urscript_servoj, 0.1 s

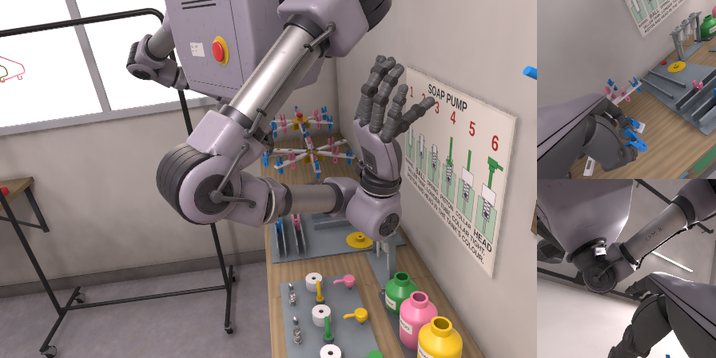R joints -60 -4 128 7 109 -10, 70 -301 592, 60 -28 75, -75 12 65, 96, tips 15 -12 123, 26 105 124, 5 106 125, -16 106 122, -40 102 103. L joints -39 68 107 87 -28 -45, 305 465 213, 0 1 -100, -76 65 0, 9, tips 15 -30 124, 22 -63 125, 5 -45 62, -12 -43 55, -28 -40 51. Torso joints 705. Base. Camera -421 -644 747, 49 75 -44, 79 -60 -14
servoj([-1.0459, -0.0638, 2.2378, 0.1264, 1.9093, -0.1787]) # right
rq_move(0) # right
set_thumb([0.015, -0.012, 0.123]) # right
set_index([0.026, 0.105, 0.124]) # right
set_middle([0.005, 0.106, 0.125]) # right
set_ring([-0.016, 0.106, 0.122]) # right
set_little([-0.040, 0.102, 0.103]) # right
servoj([-0.6748, 1.1823, 1.8620, 1.5165, -0.4817, -0.7931]) # left
rq_move(232) # left
set_thumb([0.015, -0.030, 0.124]) # left
set_index([0.022, -0.063, 0.125]) # left
set_middle([0.005, -0.045, 0.062]) # left
set_ring([-0.012, -0.043, 0.055]) # left
set_little([-0.028, -0.040, 0.051]) # left
set_torso([0.705])
set_base([0.000, 0.000, 0.0000])

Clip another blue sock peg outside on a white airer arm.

servoj([-1.0452, -0.0652, 2.2380, 0.1265, 1.9091, -0.1781]) # right
servoj([-0.4108, 1.1026, 1.6914, 1.6141, -0.7610, -0.9798]) # left
rq_move(255) # left
set_thumb([0.017, -0.041, 0.121]) # left
set_index([0.021, -0.053, 0.122]) # left
set_ring([-0.012, -0.042, 0.056]) # left
set_little([-0.027, -0.040, 0.051]) # left
set_base([0.000, 0.000, -0.0004])
